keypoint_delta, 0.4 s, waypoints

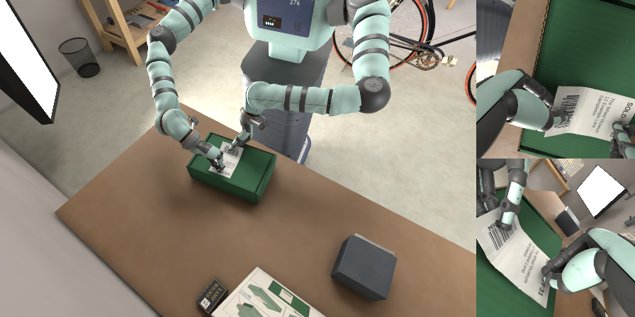R -89 668 417, 20 96 -18, 84 -27 -46, 0, tips 11 34 103, 18 40 105, 3 41 105. L -51 666 491, -73 48 -50, -32 -87 -37, 0, tips 13 -36 104, 14 -44 105, 5 -43 104. Base. Camera 761, -4 83 56, 100 5 0

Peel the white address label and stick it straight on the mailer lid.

R499513500501501501501501501t504524488i498486492m501493495 L500500500t504482492i502513494m499508495 B500500500
